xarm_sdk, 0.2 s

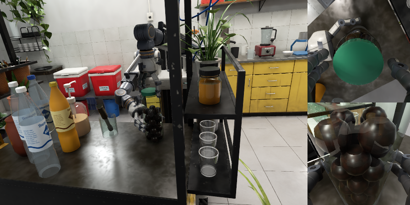R 633 -60 976, 55 76 -34, 81 -59 1, 107, tips 0 -63 145, 12 61 146, -12 61 146. L 634 -58 1130, 0 -1 -100, 69 72 -1, 97, tips 0 57 145, 12 -56 146, -12 -58 147. Camera 1443 102 1404, -91 -17 -37, -14 99 -9
right.set_servo_cartesian([632.5, -60.2, 976.4, 179.2, -70.0, 54.9])
right.set_gripper_position(723)
right.move_thumb(0.0, -63.0, 145.0)
right.move_index(11.5, 61.5, 146.3)
right.move_middle(-11.5, 61.0, 146.4)
left.set_servo_cartesian([633.7, -58.3, 1130.0, -179.6, 0.2, 136.0])
left.set_gripper_position(656)
left.move_thumb(0.0, 57.1, 145.3)
left.move_index(11.5, -56.5, 146.5)
left.move_middle(-11.5, -58.3, 146.7)

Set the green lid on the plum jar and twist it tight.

right.set_servo_cartesian([632.2, -60.1, 976.5, 179.4, -70.0, 54.9])
right.set_gripper_position(730)
right.move_thumb(0.0, -64.1, 144.5)
right.move_index(11.5, 62.4, 146.1)
right.move_middle(-11.5, 61.9, 146.2)
left.set_servo_cartesian([633.5, -58.6, 1130.2, -179.6, 0.2, 136.0])
left.set_gripper_position(661)
left.move_thumb(0.0, 58.1, 145.2)
left.move_index(11.5, -57.0, 146.6)
left.move_middle(-11.5, -57.2, 146.7)
